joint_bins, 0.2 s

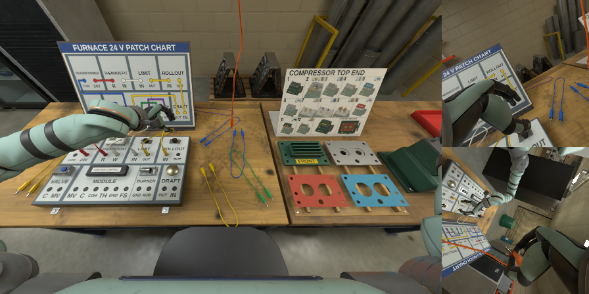R joints 98 54 -31 83 140 -83 -60, 507 -63 588, 72 50 -47, -57 82 0, 3, tips 15 27 91, 15 48 91, 5 37 53. L joints 49 70 -42 131 62 -75 105, 479 173 207, 18 -35 -92, -98 -6 -17, 37, tips 13 -15 104, 20 -64 105, 5 -64 105. Torso joints 274. Base. Head 0 49. Camera 119 0 572, 58 0 -81, 0 -100 0

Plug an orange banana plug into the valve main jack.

128 128 128 128 128 128 128 0 128 128 128 128 128 128 128 128 128 128 128 128 128 128 128 128 117 128 128 128 128 128 128 128 128 128 128 128 128 128 128 128
